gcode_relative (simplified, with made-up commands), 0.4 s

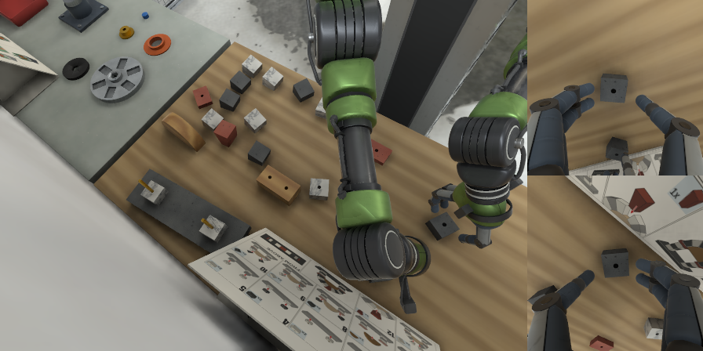R 478 235 62, 0 0 -100, 74 -67 0, 58, tips 0 -38 146, 12 37 146, -12 37 146. L 310 287 61, 0 0 -100, 41 91 0, 58, tips 0 38 145, 12 -37 146, -12 -37 146. Base. Camera 649 176 739, -23 -36 -91, -66 74 -13

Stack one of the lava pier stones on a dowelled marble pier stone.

T1 G91 G1 X0.5 Y-1.9 Z0.3 A0.0 B0.0 C0.0 S58.3
T2 G91 G1 X0.7 Y-1.9 Z-0.7 A0.0 B0.0 C0.0 S58.3
